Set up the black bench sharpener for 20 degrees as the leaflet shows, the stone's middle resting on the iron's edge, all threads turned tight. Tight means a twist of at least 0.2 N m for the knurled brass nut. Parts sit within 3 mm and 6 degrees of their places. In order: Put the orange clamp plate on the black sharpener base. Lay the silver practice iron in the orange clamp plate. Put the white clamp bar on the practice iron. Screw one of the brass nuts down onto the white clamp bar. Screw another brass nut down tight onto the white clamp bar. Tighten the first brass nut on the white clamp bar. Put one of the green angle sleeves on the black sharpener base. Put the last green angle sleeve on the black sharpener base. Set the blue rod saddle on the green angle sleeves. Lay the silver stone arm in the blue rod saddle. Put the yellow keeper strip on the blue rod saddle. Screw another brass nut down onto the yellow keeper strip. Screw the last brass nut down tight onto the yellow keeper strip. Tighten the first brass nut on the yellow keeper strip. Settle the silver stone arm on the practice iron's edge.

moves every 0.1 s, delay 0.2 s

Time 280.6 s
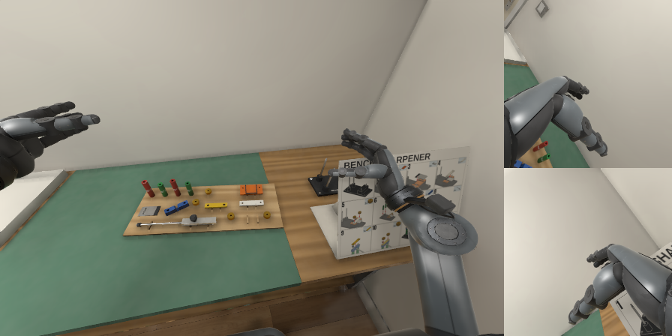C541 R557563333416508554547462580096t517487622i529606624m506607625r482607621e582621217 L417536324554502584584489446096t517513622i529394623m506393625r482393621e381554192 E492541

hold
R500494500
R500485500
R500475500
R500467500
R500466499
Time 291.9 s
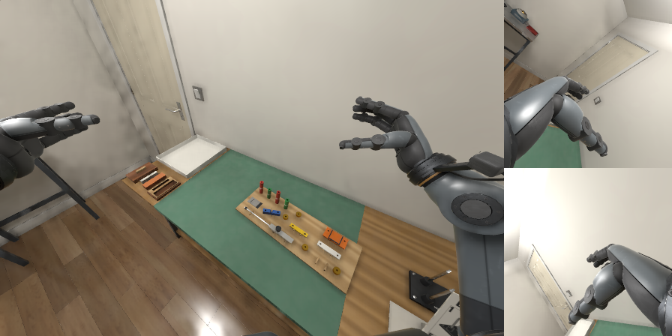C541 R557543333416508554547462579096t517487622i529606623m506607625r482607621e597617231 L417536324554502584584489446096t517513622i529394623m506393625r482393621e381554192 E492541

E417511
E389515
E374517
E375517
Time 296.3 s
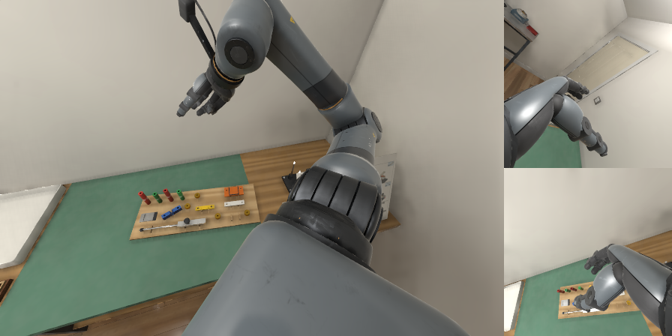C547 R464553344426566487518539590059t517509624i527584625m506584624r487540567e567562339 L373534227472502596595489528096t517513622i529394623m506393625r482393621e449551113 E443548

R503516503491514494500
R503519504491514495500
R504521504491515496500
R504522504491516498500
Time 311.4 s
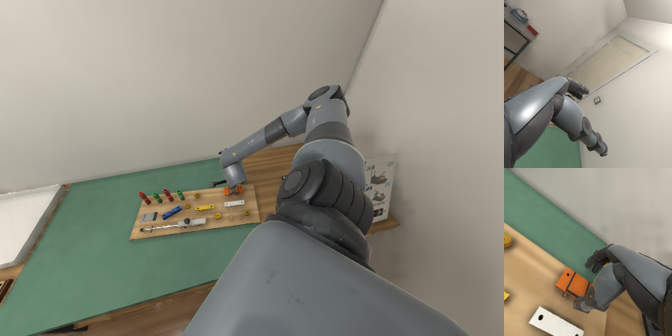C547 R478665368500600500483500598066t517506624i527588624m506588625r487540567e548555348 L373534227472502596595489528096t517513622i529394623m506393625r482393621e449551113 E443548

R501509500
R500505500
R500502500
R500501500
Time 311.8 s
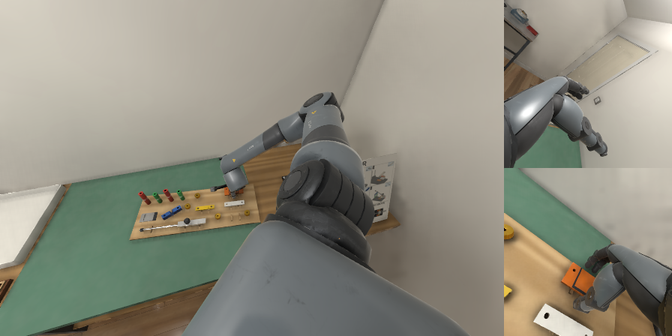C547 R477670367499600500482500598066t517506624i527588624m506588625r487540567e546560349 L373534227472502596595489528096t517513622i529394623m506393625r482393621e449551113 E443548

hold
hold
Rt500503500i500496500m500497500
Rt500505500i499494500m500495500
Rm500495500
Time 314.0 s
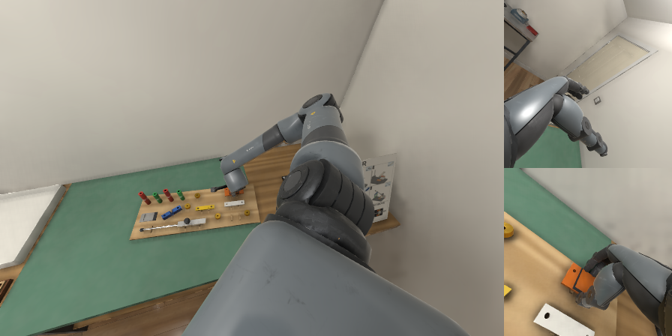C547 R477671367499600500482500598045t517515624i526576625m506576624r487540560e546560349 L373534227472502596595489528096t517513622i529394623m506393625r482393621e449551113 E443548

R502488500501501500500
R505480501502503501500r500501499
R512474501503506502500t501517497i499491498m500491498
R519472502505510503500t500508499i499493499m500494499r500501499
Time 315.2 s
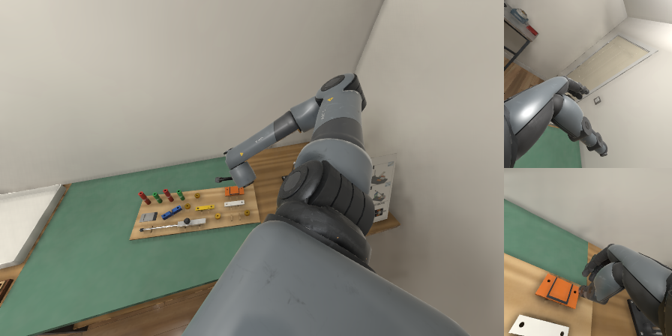C547 R486655369493599509500491600017t517530623i525564624m506564625r487540566e553548346 L373534227472502596595489528096t517513622i529394623m506393625r482393621e449551113 E443548

Rt500504500i500496500m500495500
Rt500504500i500496500m500495500
Rt500504500i500495500m500495500
Rt500497500i500502500m500504500
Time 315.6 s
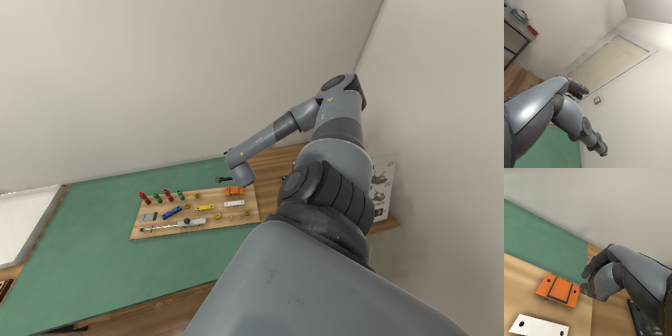C547 R486655369493599509500491600007t517535624i525559624m506558625r487540566e553548346 L373534227472502596595489528096t517513622i529394623m506393625r482393621e449551113 E443548

R498501499499499500500t500491500i501509500m500511500
R495502499499498499500t500485500i501515500m500517500
R494503499499497499500t500482500i502518500m500518500
R494503498498497499500t500481500i502518500m500518500
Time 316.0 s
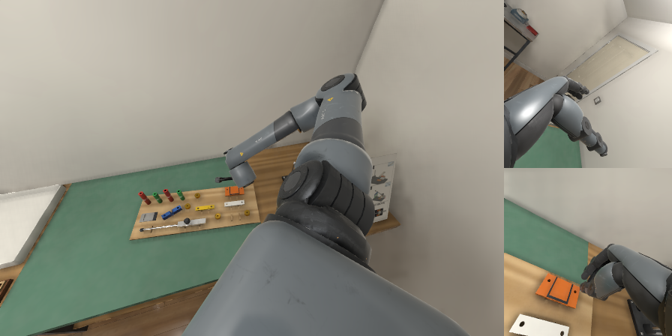C547 R486656369493599509499491600008t517534624i525559624m506559625r487540566e553548346 L373534227472502596595489528096t517513622i529394623m506393625r482393621e449551113 E443548

R495503498498497498500t500481500i502518500m500518500
R495503498498498498500
R494503498498498499500
R494503499498497499500
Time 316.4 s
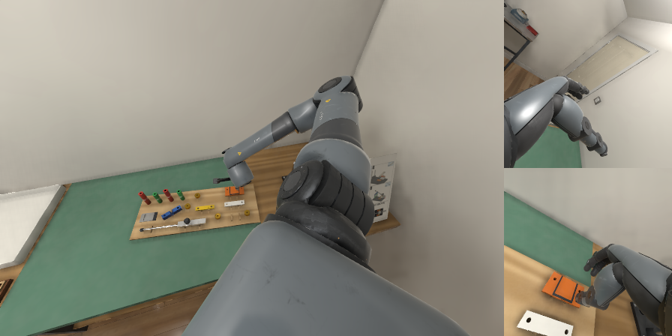C547 R484657368495600506495494600053t517512624i527582625m506582625r487540566e552549347 L373534227472502596595489528096t517513622i529394623m506393625r482393621e449551113 E443548

R494504499498497499500
R494504498498497499500
R494505498498497499500
R495507499498497499500
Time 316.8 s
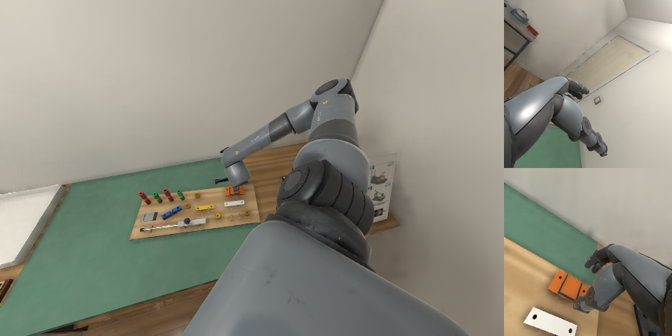C547 R481659367497600503491497600066t517505624i527588625m506588625r487540566e551551347 L373534227472502596595489528096t517513622i529394623m506393625r482393621e449551113 E443548

R497507499
R498507499499499499500
R499505500
R500503500
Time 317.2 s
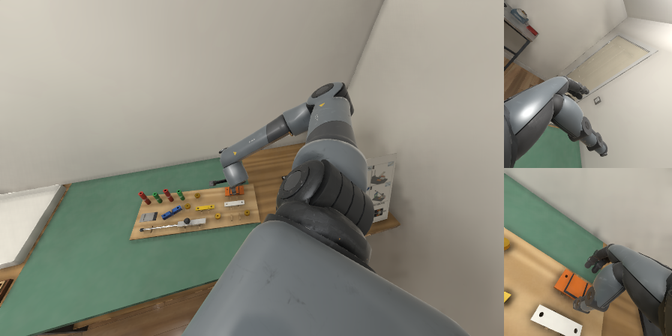C547 R479661367499600500487499599067t517505624i527588625m506588625r487540566e549553348 L373534227472502596595489528096t517513622i529394623m506393625r482393621e449551113 E443548

hold
hold
hold
R499506500
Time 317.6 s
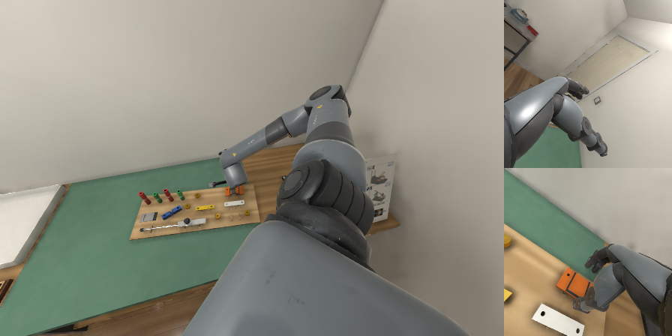C547 R479663366499600500486500599067t517505624i527588625m506588625r487540566e548555348 L373534227472502596595489528096t517513622i529394623m506393625r482393621e449551113 E443548

R499512500
R500515500
R500515501
R500512500
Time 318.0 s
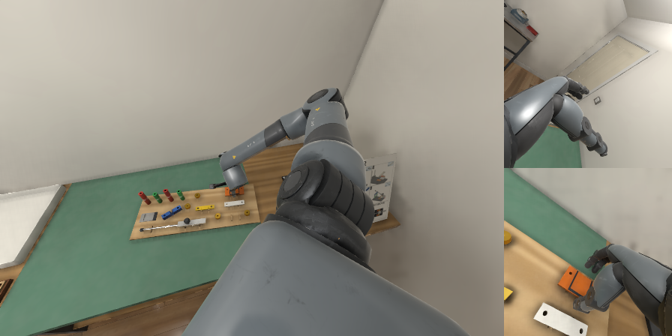C547 R478666366499600500486500599067t517505624i527588625m506588625r487540566e548557348 L373534227472502596595489528096t517513622i529394623m506393625r482393621e449551113 E443548

R500509499
R500504500
R500501500
hold
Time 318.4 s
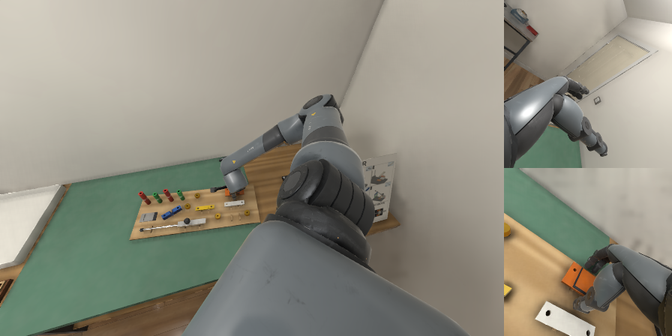C547 R478671366500600500486500599067t517505624i527588625m506588625r487540566e546561348 L373534227472502596595489528096t517513622i529394623m506393625r482393621e449551113 E443548

hold
R500501500
hold
R500502500
R500502500
R500502500
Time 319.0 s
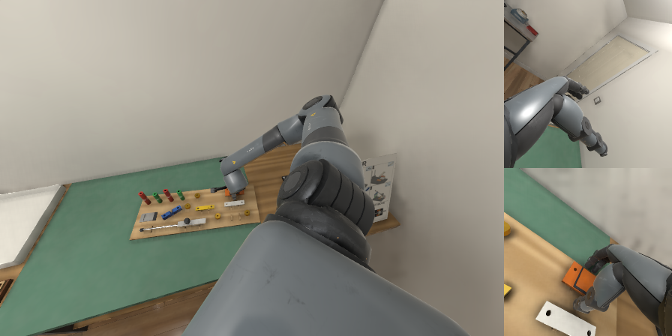C547 R478672366499600500486500599067t517505624i527588625m506588625r487540566e546561348 L373534227472502596595489528096t517513622i529394623m506393625r482393621e449551113 E443548

R500502500
R500500500
Rt500501500
hold
hold
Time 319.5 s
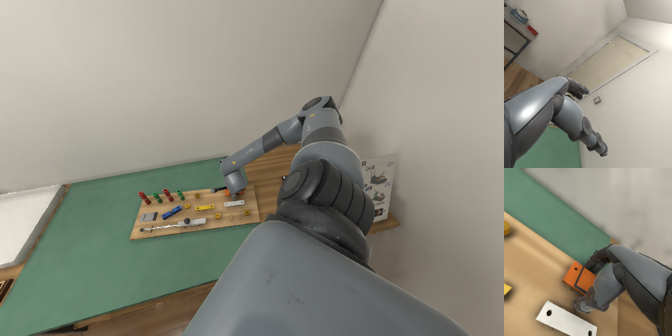C547 R478672367499600500486500599067t517505624i527588625m506588625r487540566e546562349 L373534227472502596595489528096t517513622i529394623m506393625r482393621e449551113 E443548

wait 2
R500499500t500503500i500497500m500498500
Rt500505500i499495500m500495500
R500499500t500505500i499495500
R500499500t500505500i499495500m500500499
Rt500504500i500495500m500501500
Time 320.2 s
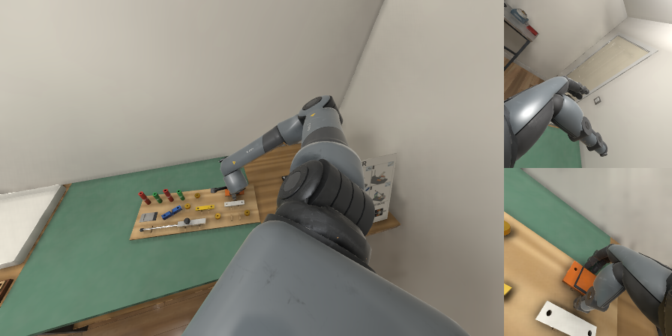C547 R478672366499600500486500599062t517507624i527585625m506587625r487540566e546561348 L373534227472502596595489528096t517513622i529394623m506393625r482393621e449551113 E443548

Rt500504500i500495500
Rt500504500i500495500
Rt500504500i500495500
Rt500499500i500499500
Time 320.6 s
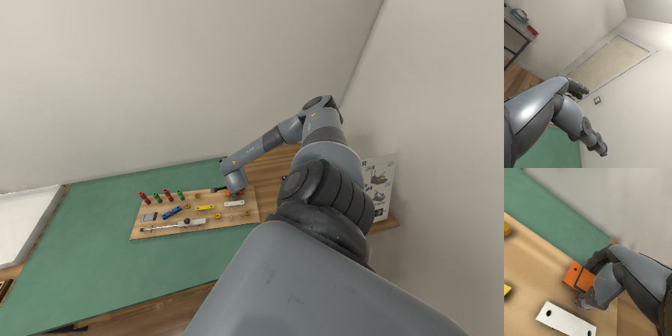C547 R478672366499600500486500599054t517513624i527579625m506587625r487540566e546561348 L373534227472502596595489528096t517513622i529394623m506393625r482393621e449551113 E443548

Rt500507499i500497499m500496499r500501499
Rt501514498i500494499m500492499r500500497
Rt501519497i499492499m500491499
Rt502516498i499490499r500500497
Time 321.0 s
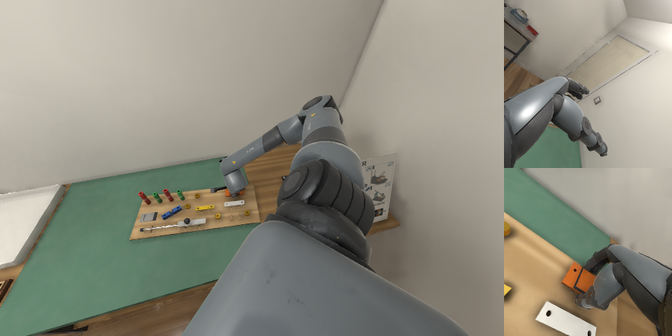C547 R478672366499600500486500599052t517514624i526577625m506587625r487540566e546561348 L373534227472502596595489528096t517513622i529394623m506393625r482393621e449551113 E443548

Rt502517497i499486498m500494499r500500497
Ri499485498m500494499r500500497
Rt503517497m500494499r500500497
R500498500r500500497
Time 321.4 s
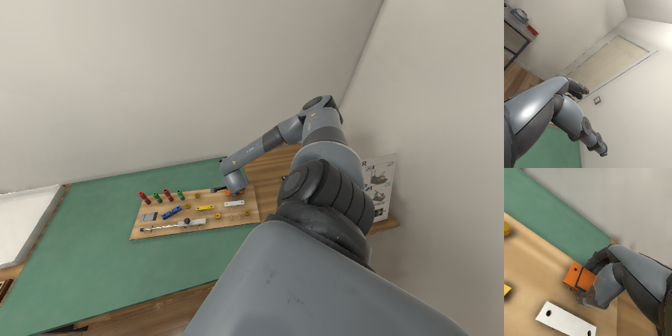C547 R478672367499600500486500599045t516518623i526579625m506581624r487540562e546561348 L373534227472502596595489528096t517513622i529394623m506393625r482393621e449551113 E443548

R501495500
R502488500501501500500r500501498
R505480500502503501500
R512474502504507502500
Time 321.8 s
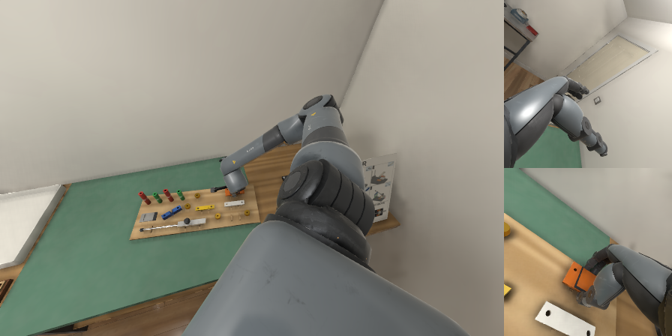C547 R479671367499600500486500599045t516517623i526578625m506580624r487540559e546560348 L373534227472502596595489528096t517513622i529394623m506393625r482393621e449551113 E443548

R519471502505511503500r500501499
R524471503506514505500
R527472504507515506500
R528473504507515506500
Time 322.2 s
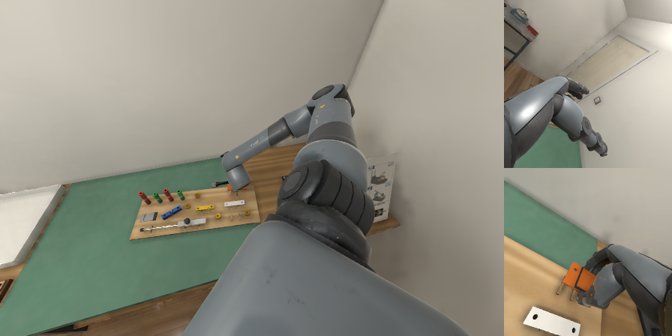C547 R483660367497600506497494600045t516517623i526578625m506580624r487541557e551553347 L373534227472502596595489528096t517513622i529394623m506393625r482393621e449551113 E443548

R528473505507515507500
R528474505507515507500
R529474505506516507500
R531476506504516507500
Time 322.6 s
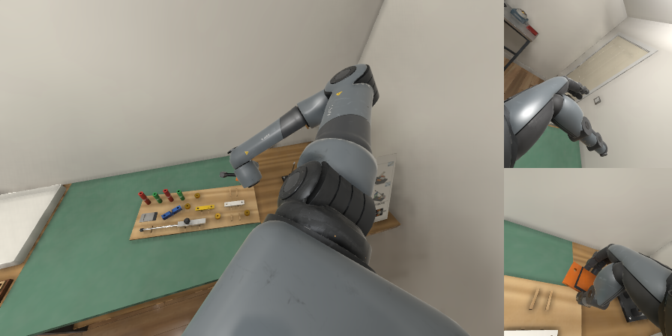C547 R495648370488598518521485597045t516517623i526578625m506580624r487542557e557541343 L373534227472502596595489528096t517513622i529394623m506393625r482393621e449551113 E443548

R534479508503517507500
R538485511500517505500
R541490514498517503500
R543495517496518501500
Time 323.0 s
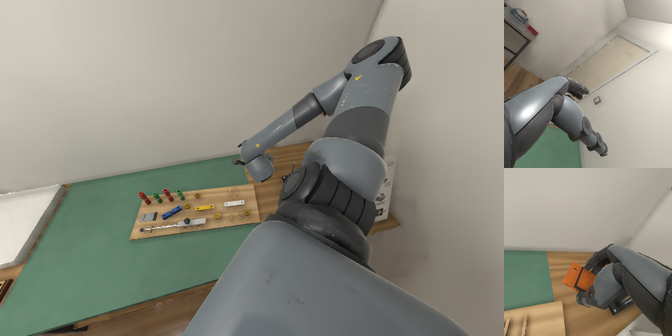C547 R509637374483594528546482587045t516517623i526578625m506580624r487542557e562529337 L373534227472502596595489528096t517513622i529394623m506393625r482393621e449551113 E443548

R544498518495518500500
R545500519495518500500
R545499518495517499500
R546497516494517499500
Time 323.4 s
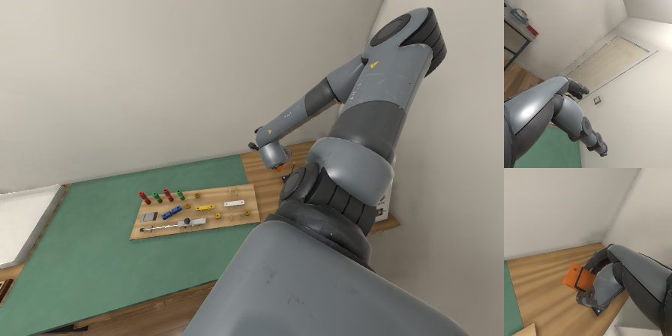C547 R528634381488595527568488572045t516517623i526578625m506580624r487542557e564520332 L373534227472502596595489528096t517513622i529394623m506393625r482393621e449551113 E443548

R547494514493517499500
R548490511493517499500e504492491
R549486508492516500500t504518497r500501499e505491489
R550484505491515500500
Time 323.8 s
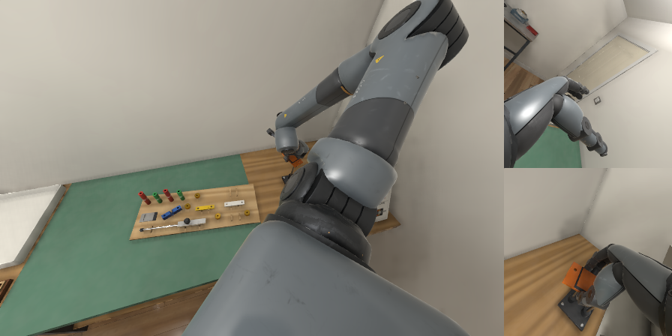C547 R549633388495598520585493553045t516517623i526578625m506580624r487542557e564517329 L373534227472502596595489528096t517513622i529394623m506393625r482393621e449551113 E443548

R549488503490514500500
R542507501491512500500
R533526501493510500500
R519541501
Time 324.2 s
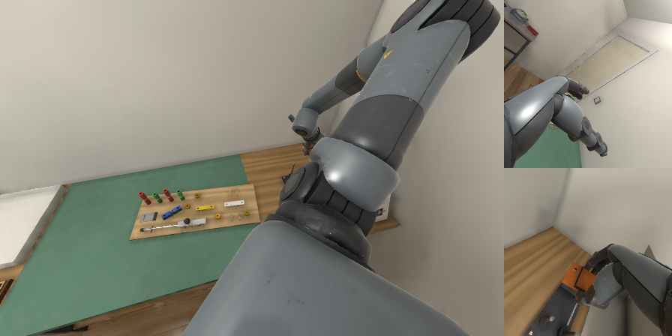C547 R571628391499600508595498532045t518517623i526578625m506579624r486543556e566513325 L373534227472502596595489528096t517513622i529394623m506393625r482393621e449551113 E443548

R507547501499502499500
R501544500
R499535499
R499523499
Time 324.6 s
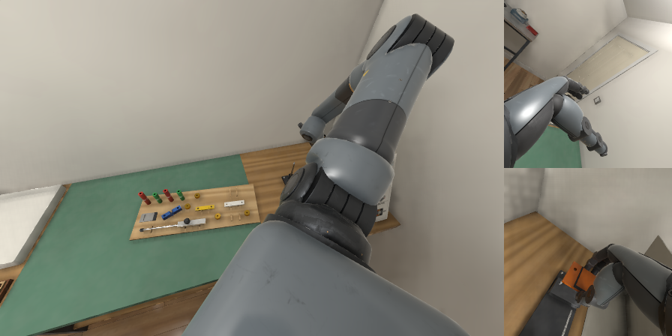C547 R580644391500600501597500523045t518517623i526578625m506579624r486543556e565525333 L373534227472502596595489528096t517513622i529394623m506393625r482393621e449551113 E443548

R500514499
R500508499t501518497m500496499
R500504500
R500502500
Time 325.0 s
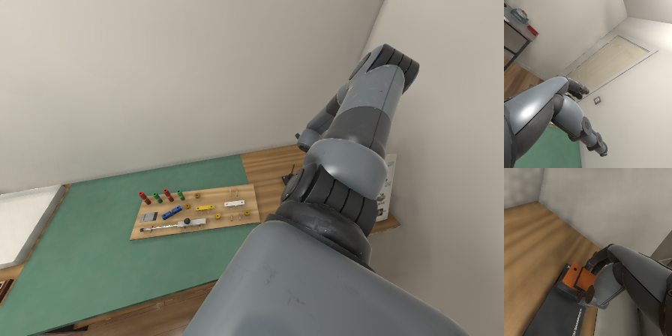C547 R580656391500600501597499523045t518517623i526578625m506579624r486543556e564533338 L373534227472502596595489528096t517513622i529394623m506393625r482393621e449551113 E443548

hold
R500500500
hold
hold
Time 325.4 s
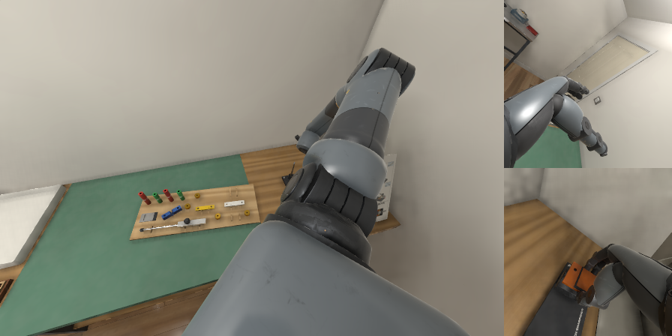C547 R581657391500600501597499523045t517517623i526578625m506579624r486543556e564535338 L373534227472502596595489528096t517513622i529394623m506393625r482393621e449551113 E443548

hold
R500502499500499501500
R500504498
R500504498
R500504499
R500505500500500501500
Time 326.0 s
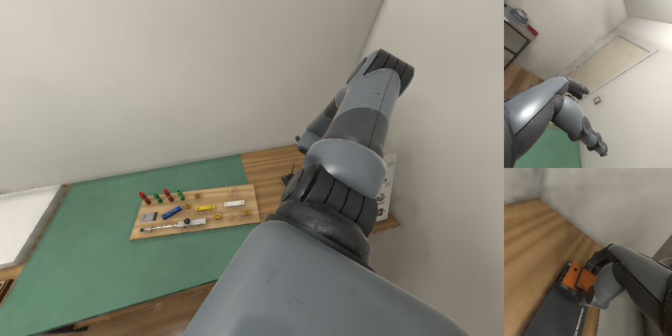C547 R580658390499600501597500524045t517517623i526578625m506579624r486543556e564535338 L373534227472502596595489528096t517513622i529394623m506393625r482393621e449551113 E443548

R500505500
R500504500
R500505500
R500505500
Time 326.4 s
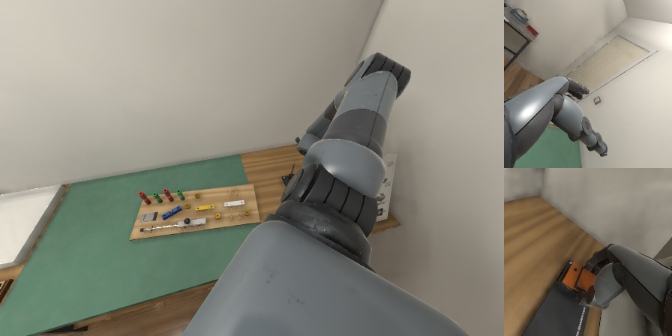C547 R581660390499600501597501524045t517517623i526578625m506579624r486543556e564536339 L373534227472502596595489528096t517513622i529394623m506393625r482393621e449551113 E443548

R500504499
R500504499
R500505500
R500505500
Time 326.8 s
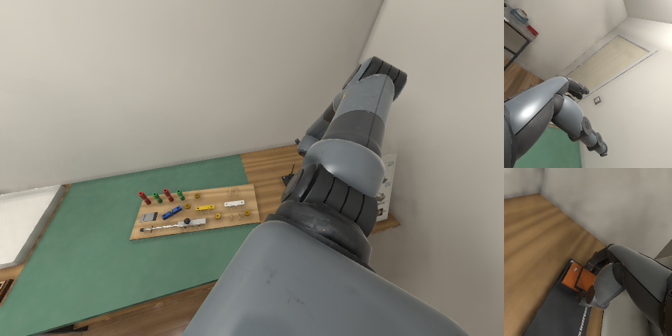C547 R581663390499600501597501523045t517517623i526578625m506579624r486543556e563538339 L373534227472502596595489528096t517513622i529394623m506393625r482393621e449551113 E443548

R500505500
R500504500
R500504500
hold
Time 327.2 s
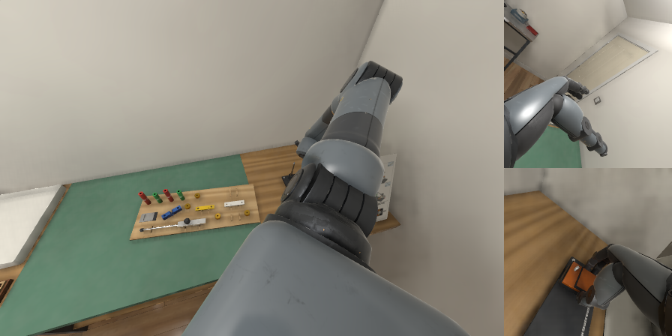C547 R581665390499600501597501523045t517517623i526578625m506579624r486543556e563540340 L373534227472502596595489528096t517513622i529394623m506393625r482393621e449551113 E443548

R500500500
hold
R500500500
hold
hold
